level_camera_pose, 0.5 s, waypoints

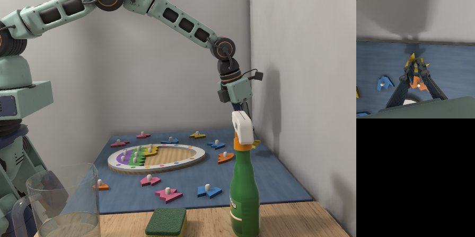R 202 299 1087, 27 96 9, 32 0 -95, 12. Base. Camera 373, -1 21 98, 100 6 0
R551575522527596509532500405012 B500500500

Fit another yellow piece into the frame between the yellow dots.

R523573517522596483440499420000
